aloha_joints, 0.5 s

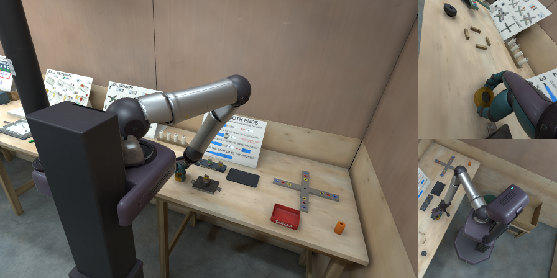R joints 37 84 27 104 -42 -14 -42, 453 44 21, -1 0 -100, 65 76 0, 46, tips 16 16 124, 24 77 125, 6 77 125, -10 42 56, -22 41 51. Torso joints 906. Base. Camera -402 -387 786, 82 28 -50, 36 -93 7
[0.639, 1.462, 0.474, 1.814, -0.741, -0.253, -0.737, 0.47, 0.016, 0.016, 0.124, 0.024, 0.077, 0.125, 0.006, 0.077, 0.125, -0.010, 0.042, 0.056, -0.022, 0.041, 0.051, 0.906, 0.000, 0.000, 0.000]

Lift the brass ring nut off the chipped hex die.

[0.636, 1.471, 0.471, 1.807, -0.743, -0.256, -0.739, 0.57, 0.016, 0.011, 0.124, 0.024, 0.083, 0.125, 0.006, 0.083, 0.125, -0.010, 0.043, 0.056, -0.021, 0.041, 0.052, 0.906, 0.000, 0.000, 0.000]
